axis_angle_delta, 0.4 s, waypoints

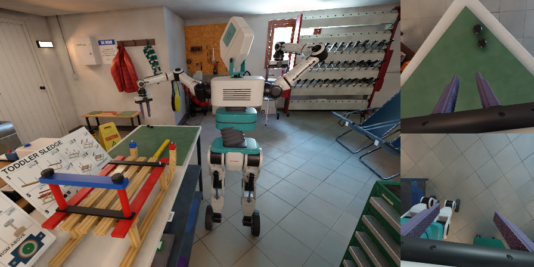R 321 -300 366, 0 0 -100, 0 -100 0, 128. L 116 715 154, -1 -1 -100, 78 -63 0, 40. Base. Camera -1206 15 602, 90 18 -40, 17 -98 -4

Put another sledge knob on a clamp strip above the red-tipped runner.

right position: 0.0 0.0 0.0
left position: 11.4 5.5 -9.7; rotation: 0.05 -0.01 1.00 13.5
base: 0.0 0.0 0.0
